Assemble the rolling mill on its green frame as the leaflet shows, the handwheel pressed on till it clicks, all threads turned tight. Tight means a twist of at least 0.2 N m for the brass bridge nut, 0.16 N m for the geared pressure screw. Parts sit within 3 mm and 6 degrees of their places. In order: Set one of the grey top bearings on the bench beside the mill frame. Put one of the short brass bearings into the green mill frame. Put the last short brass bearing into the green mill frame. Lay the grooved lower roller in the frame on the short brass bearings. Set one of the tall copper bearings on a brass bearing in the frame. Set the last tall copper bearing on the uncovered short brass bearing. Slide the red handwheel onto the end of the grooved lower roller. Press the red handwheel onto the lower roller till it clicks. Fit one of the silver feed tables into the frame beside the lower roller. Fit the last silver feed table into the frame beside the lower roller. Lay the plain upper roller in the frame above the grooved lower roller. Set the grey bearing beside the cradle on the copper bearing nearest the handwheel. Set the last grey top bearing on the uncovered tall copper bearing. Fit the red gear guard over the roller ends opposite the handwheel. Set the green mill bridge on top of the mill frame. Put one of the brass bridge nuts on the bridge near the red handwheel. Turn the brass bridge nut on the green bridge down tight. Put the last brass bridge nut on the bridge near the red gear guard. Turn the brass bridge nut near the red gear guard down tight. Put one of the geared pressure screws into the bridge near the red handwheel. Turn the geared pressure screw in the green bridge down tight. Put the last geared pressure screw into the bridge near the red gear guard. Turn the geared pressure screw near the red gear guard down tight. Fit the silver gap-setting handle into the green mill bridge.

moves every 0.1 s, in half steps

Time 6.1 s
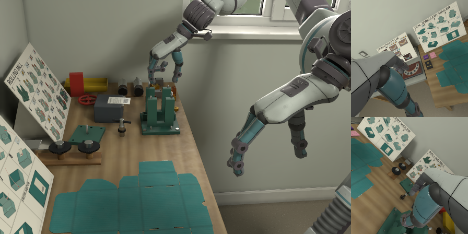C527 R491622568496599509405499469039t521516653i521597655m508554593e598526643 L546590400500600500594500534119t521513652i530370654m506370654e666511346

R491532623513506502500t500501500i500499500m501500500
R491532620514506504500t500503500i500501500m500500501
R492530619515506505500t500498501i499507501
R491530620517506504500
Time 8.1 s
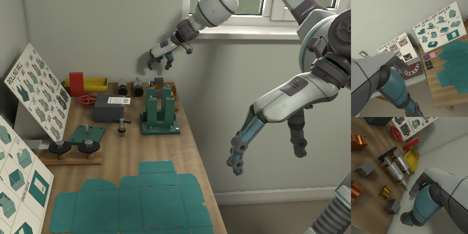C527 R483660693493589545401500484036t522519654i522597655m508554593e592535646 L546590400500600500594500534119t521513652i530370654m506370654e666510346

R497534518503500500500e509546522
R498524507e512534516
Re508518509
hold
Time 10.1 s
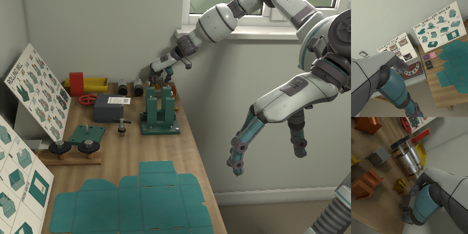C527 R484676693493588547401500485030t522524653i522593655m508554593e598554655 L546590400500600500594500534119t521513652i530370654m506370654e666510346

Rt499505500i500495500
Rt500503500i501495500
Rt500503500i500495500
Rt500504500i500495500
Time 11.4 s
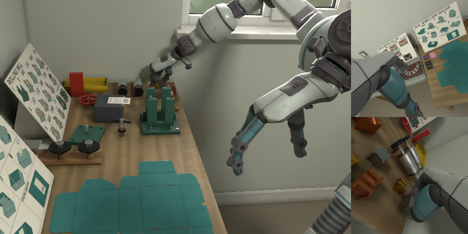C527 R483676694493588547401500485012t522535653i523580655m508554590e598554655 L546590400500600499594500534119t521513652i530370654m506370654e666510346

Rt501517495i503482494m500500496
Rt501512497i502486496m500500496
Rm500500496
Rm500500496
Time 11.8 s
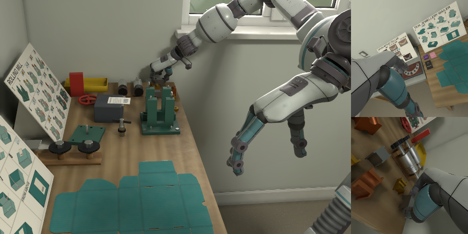C527 R483676694493588547401500485013t522534653i523580654m508554585e598554655 L546590400500600499594500534119t521513652i530370654m506370654e666510346

hold
R500490500m500500496
R500474500
R501454492t501515496i503485496m500501498
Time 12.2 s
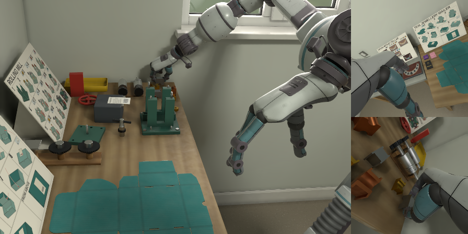C527 R483674694493588547401500484013t522534653i523580654m508554580e598552654 L546590400500600499594500534119t521513652i530370654m506370654e666510346

R501440477t501518495i503481495m500501499
R501432459t501521494i503478493
R500434436t502524492i504475491
R498436416t503527491i505472490
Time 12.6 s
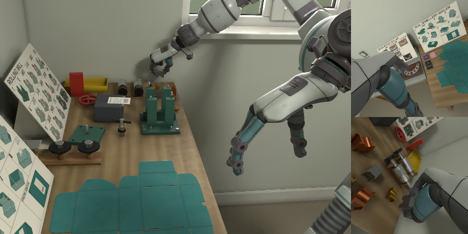C527 R484661685493588547401500485013t521535653i523580655m508555579e602541651 L546590400500600499594500535119t521513652i530370654m506370654e666510347

R499440399t503530489i505470488
R502446390
R499450384
R499452381
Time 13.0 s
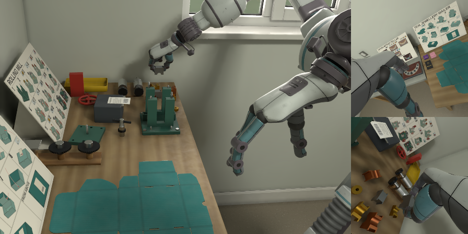C527 R483648662493588547401500485012t521535652i523580655m508555579e607536650 L546590400500600499594500535119t521513652i530370654m506370654e666510347

R499454381
R499456381
R499456381
R499456381
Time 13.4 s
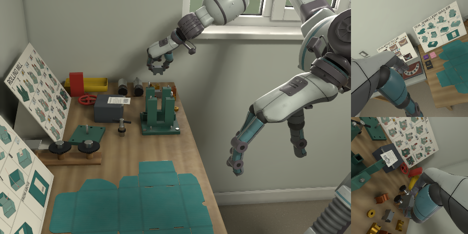C527 R483639636493588547401500485012t521535652i523580655m508555579e607534650 L546590400500600499594500535119t521513652i530370654m506370654e666510347

R498456379
R499458378
R499458381e460536506
R499456381
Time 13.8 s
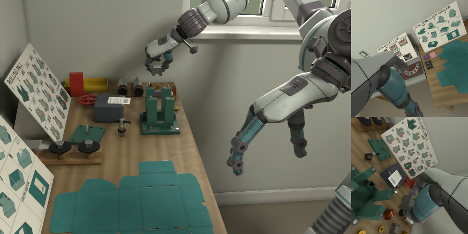C527 R483629609493588547401500485012t521535652i523580655m508555579e601538650 L546590400500600499594500535119t521513652i530370654m506370654e666510347

R499456381
R498464395
R498474422
R498480443
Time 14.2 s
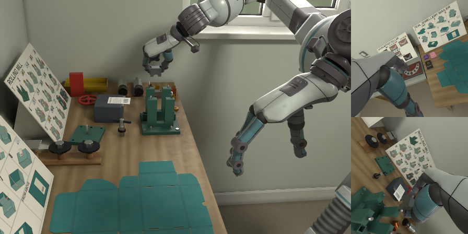C527 R483621587493588546401500485012t521535652i523580655m508555579e588552651 L546590400500600499594500535119t521513652i530370654m506370654e666510347

R499482448
R500484449
R500490463e442658495
R499496474e447676482
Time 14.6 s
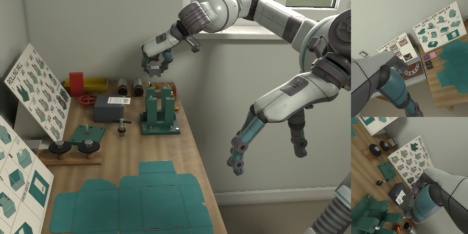C527 R483618577493589546401500485012t521535652i523580655m508555579e578575651 L546590400500600499594501534119t521513652i530370654m506370654e666510347

R499498474e451652474
R501502477503502500500e458612470
R501498477e464576471
R502498475
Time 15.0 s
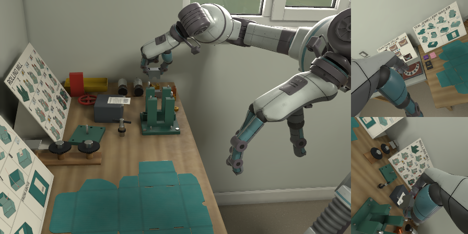C527 R482618572493588546401499486012t521535652i523580655m508555579e569599646 L546590400500600499594501534119t521513652i530370654m506370654e666510347

R502500475502500499500
R500500476
R499500477
R499498477
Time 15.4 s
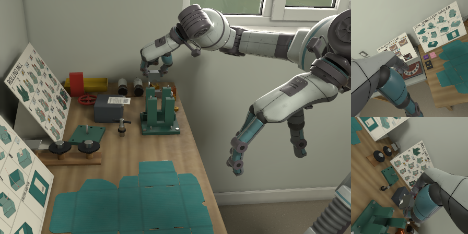C527 R482618566493588546401500486012t521535652i523580655m508555579e563608640 L546590400500600499594500534119t521513652i530370654m506370654e666510347

R499504472
R501532446e464528468
R501566425e459540456
R499596435e477550464
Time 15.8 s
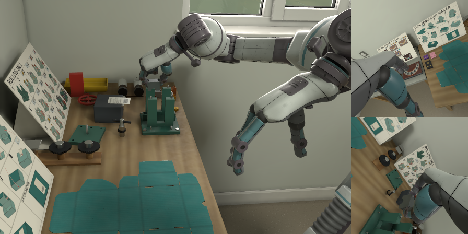C527 R482625556493588547401500486012t521535652i523580655m508555579e555615633 L547590400500600499594500535119t521513652i530370654m506370654e666510347

R498614459e504548483
R501622483e523538501
R502616496e530528513
R503606500
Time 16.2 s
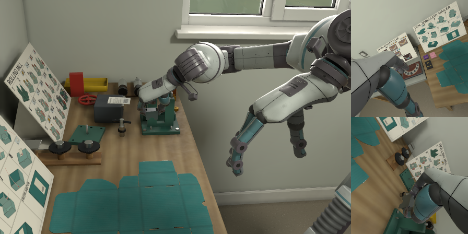C527 R482651550494588547401500486012t521535652i523580655m508555579e558624631 L546590400500600500594500534119t521513652i530370654m506370654e666510346

R501594502
R501578502
R501564502
R500548500
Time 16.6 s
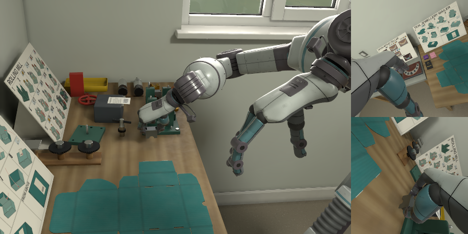C527 R482668550494588547401500486012t521535652i523580655m508555579e562629632 L546590400500600500594500534119t521513652i530370654m506370654e666510346

R501534502
R501516502
hold
hold
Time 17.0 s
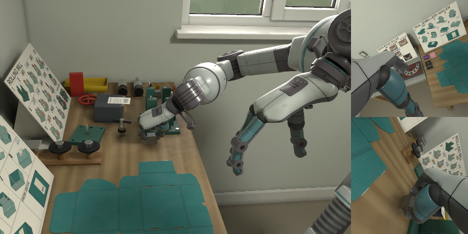C527 R482673550493588547401500486012t521535652i523580655m508555579e563630632 L546590400500600500594500534119t521513652i530370654m506370654e666510346

hold
R500502500497500503500
R500506503497502505500
R501508504498502504500
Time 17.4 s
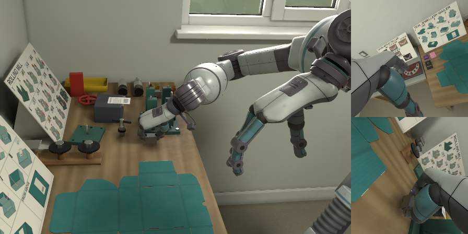C527 R482674550492589546401498487012t521535652i523580655m508555579e564630633 L546590400500600500594500534119t521513652i530370654m506370654e666510346

R501508502
R500506500
R500504500
R500502500
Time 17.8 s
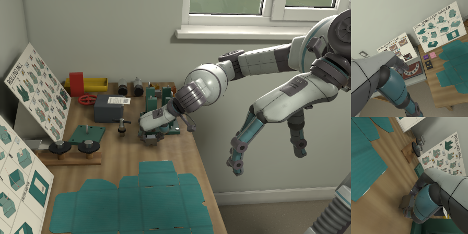C527 R482676550492589545401497487012t521535652i523580655m508555579e565631633 L546590400500600500594500534119t521513652i530370654m506370654e666510346

R502502499
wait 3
Rt502515496i503484495
R500498500t500501500i500499500
Rt500499500i500501500
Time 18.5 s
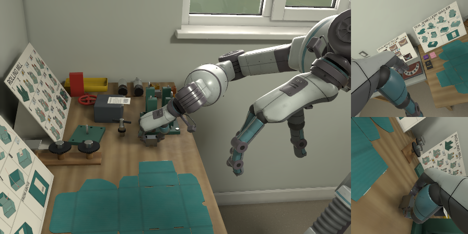C527 R482676550491589545401497487014t521534653i523581655m508555579e565631633 L546590400500600500594500534119t521513652i530370654m506370654e666510347

R500496500
Ri500500499
Rt500500499i500500499
Rt500496500i499504500m500500501
Rt500491500i499509500m500499506
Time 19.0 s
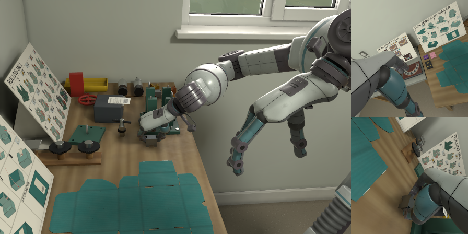C527 R482676550491589545401497487017t521532652i523584654m508555579e565631633 L546590400500600499594500534119t521513652i530370654m506370654e666510347

Rt500490500i498511500m500500507
Rt500494501i499507500m500500507
Rm500500507
R500488500m500499506
